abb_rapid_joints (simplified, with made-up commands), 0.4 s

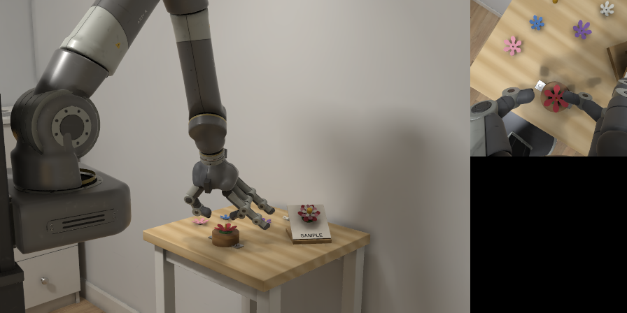R joints -6 32 13 129 -125 -2 -167, 526 179 63, 28 22 -94, 61 -79 0, 48, tips 0 -37 158, 30 124 158, 0 35 160, -30 124 158. Torso joints 741. Base. Camera -236 -923 500, 58 79 -20, 81 -59 0
MoveAbsJ [-5.6,31.7,12.5,128.8,-124.6,-1.8,-166.9], v10, fine, tool0;
g_MoveTo 48.3;
Set_thumb [0.0,-36.9,157.5];
Set_index [30.3,123.6,158.0];
Set_middle [0.0,34.6,160.2];
Set_ring [-30.3,123.5,158.1];
Set_torso [740.5];
Set_base [0.0,0.0,0.0];

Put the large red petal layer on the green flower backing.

MoveAbsJ [16.4,38.0,37.9,131.8,-137.5,15.6,-169.0], v300, fine, tool0;
g_MoveTo 48.0;
Set_thumb [0.0,-37.1,157.6];
Set_index [30.3,124.3,157.5];
Set_middle [0.0,35.0,160.1];
Set_ring [-30.3,124.3,157.5];
Set_base [-0.2,0.0,0.0];
